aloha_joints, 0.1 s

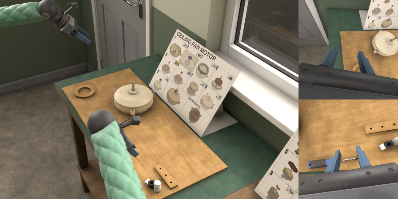R joints 94 58 -84 137 -111 81 77, 627 -171 92, 50 13 -85, 9 -99 -10, 40. L joints 118 80 -99 120 -95 63 26, 720 435 229, 66 -21 -72, -30 -95 1, 52. Torso joints 455. Base. Camera 259 -941 936, 40 70 -60, 87 -50 0
[2.057, 1.398, -1.730, 2.097, -1.655, 1.095, 0.456, 0.47, 1.635, 1.013, -1.472, 2.390, -1.937, 1.415, 1.346, 0.37, 0.455, 0.000, 0.000, 0.000]

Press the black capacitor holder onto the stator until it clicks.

[2.057, 1.398, -1.731, 2.097, -1.656, 1.095, 0.456, 0.47, 1.642, 1.002, -1.472, 2.381, -1.943, 1.507, 1.479, 0.37, 0.455, 0.000, 0.000, 0.000]
